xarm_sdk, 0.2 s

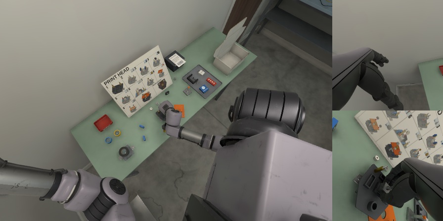R 316 -366 909, -13 -28 -95, 92 -40 -1, 18, tips 15 30 124, 22 63 125, 5 63 125, -12 43 56, -28 40 51. L 607 140 1349, 0 0 -100, -100 0 0, 96, tips 15 12 123, 26 -105 124, 5 -106 125, -16 -106 122, -40 -102 103. Base. Head -66 68. Camera 183 -52 1764, 15 -34 -93, -92 -40 0
right.set_servo_cartesian([315.7, -365.8, 909.1, -179.7, 18.2, 66.4])
right.set_gripper_position(155)
right.move_thumb(15.0, 30.3, 123.8)
right.move_index(21.9, 63.0, 125.2)
right.move_middle(5.0, 62.7, 125.2)
right.move_ring(-11.8, 43.2, 55.9)
right.move_little(-27.7, 40.1, 50.6)
left.set_servo_cartesian([606.5, 140.4, 1349.2, -180.0, 0.0, -90.0])
left.set_gripper_position(850)
left.move_thumb(15.0, 12.0, 123.1)
left.move_index(25.9, -105.4, 124.4)
left.move_middle(5.0, -106.2, 125.3)
left.move_ring(-16.1, -106.4, 121.7)
left.move_little(-39.7, -102.0, 103.2)
base.move(0.0, 0.0, 0.0)
head.move(-66.4, 67.9)

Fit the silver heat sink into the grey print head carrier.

right.set_servo_cartesian([315.7, -366.1, 909.2, -179.6, 18.2, 66.4])
right.set_gripper_position(24)
right.move_thumb(15.5, 37.8, 122.0)
right.move_index(21.9, 58.8, 124.0)
right.move_middle(5.0, 58.6, 123.7)
right.move_ring(-11.7, 43.2, 55.9)
right.move_little(-27.5, 40.2, 50.6)
left.set_servo_cartesian([606.5, 140.3, 1349.1, -180.0, 0.0, -90.0])
base.move(-0.1, -0.1, 0.0)
